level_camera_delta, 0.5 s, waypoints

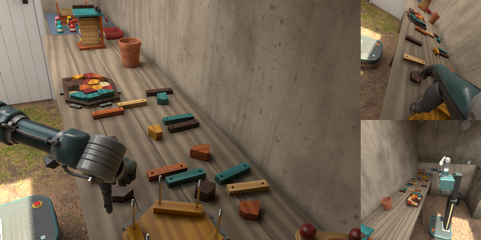R -137 542 522, 0 100 0, 2 0 100, 75, tips 15 1 124, 24 92 125, 6 92 125, -10 40 66, -22 39 59. Base. Camera 625, 3 52 85, 100 -5 0

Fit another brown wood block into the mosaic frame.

R507519553500492500500t500500500i500500500m500501500r500500500l500500500 B500500500
